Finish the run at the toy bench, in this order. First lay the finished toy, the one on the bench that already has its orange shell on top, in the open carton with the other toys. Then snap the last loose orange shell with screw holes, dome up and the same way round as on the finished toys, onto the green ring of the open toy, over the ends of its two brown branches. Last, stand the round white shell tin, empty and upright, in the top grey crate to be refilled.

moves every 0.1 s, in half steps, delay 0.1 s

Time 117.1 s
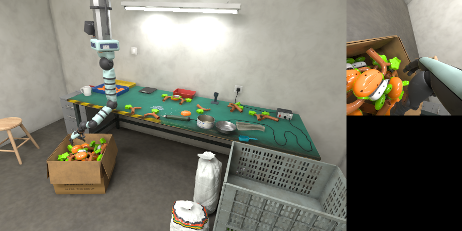C526 R290758626500591542404512475092t515494624i525600625m505600625r489540566l473538559e367673660

hold
R498498501
R498488501e500486500
R500472500e500470500
R500458500e500460500
R500450500e502458503
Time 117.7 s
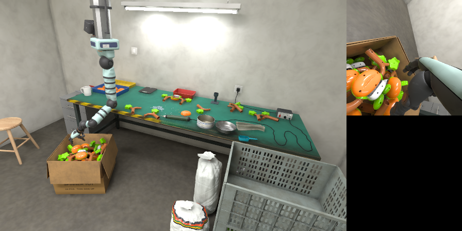C526 R290754626500591542404512475092t515494624i525600625m505600625r489540566l473538559e367668660

R500450500e501458502
R500454500e501458502
R500460500e500458500
R500460500e500458500
R500460500e500458500
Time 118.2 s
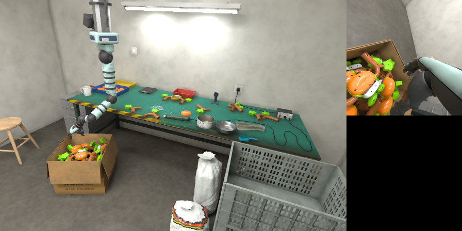C526 R290742626500591542404512475092t515494624i525600625m505600625r489540566l473538559e367659661

R499458498e500458500
R500462500e500458500
R500470500e499458498
R500484500e498472497
hold
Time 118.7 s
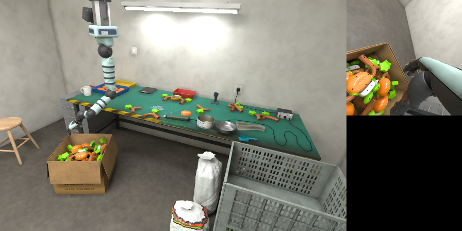C526 R290732626500591542404512475092t515494624i525600625m505600625r489540566l473538559e367647660

hold
hold
hold
R489494479496494501500
R475490459492490498500
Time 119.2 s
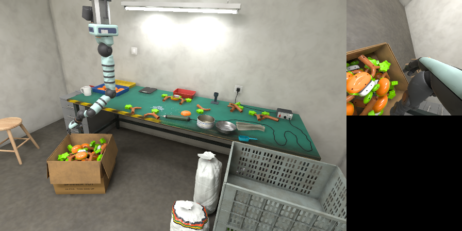C526 R290731626500591541404512475092t515494624i525600625m505600625r489540566l473538559e366646660

R463484443488486496500
R456480436486484497500
R451474432484480498500
R445466426483478499500
R438456431484476501500
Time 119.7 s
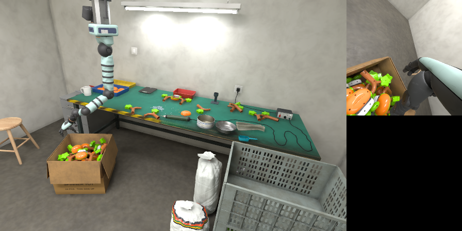C526 R278726608497595530409510459092t515494624i525600625m505600625r489540566l473538559e361646653

R436450434485474503500
R436446442486474504500
R436440449487474506500
R434432457488472508500
R432430466489470509500
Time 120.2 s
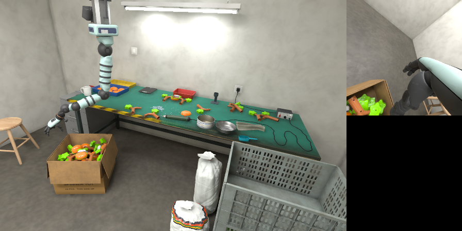C526 R260711591487598516422500437092t515494624i525600625m505600625r489540566l473538559e352645648

R434426476490470511500
R435422485494470513500
R438420497498470516500
R441418508499468517500
R447422521504468517500
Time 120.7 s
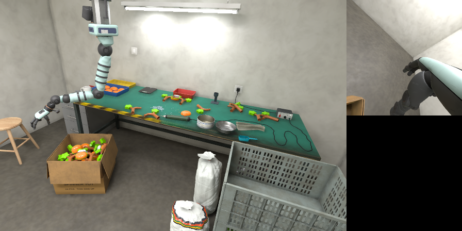C526 R243692586474596506442489419092t515494624i525600625m505600625r489540566l473538559e342643647

R449424531506470517500
R454428540509470518500
R461434550512472518500
R470442553514476517500
R477454549513478513500
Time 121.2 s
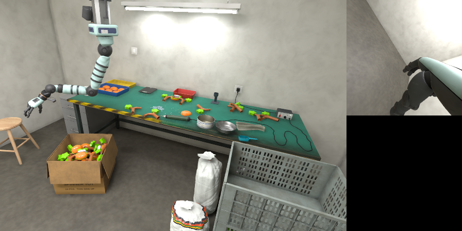C526 R229671596456590503469488406092t515494624i525600625m505600625r489540566l473538559e328638650

R486476530507486507500
R493492512502496503500
hold
hold
hold
